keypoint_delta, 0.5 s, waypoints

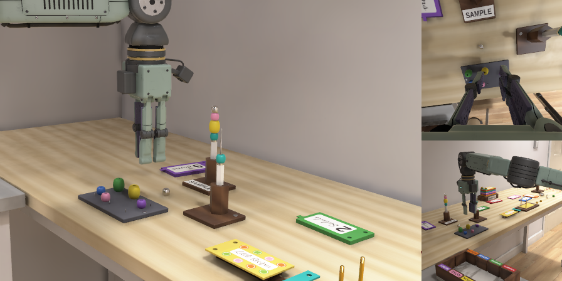R -103 243 966, 1 100 0, 53 -1 -85, 31. Camera 343, 1 23 97, 100 -3 0

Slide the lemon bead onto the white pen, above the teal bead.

R477545509500500501500500501
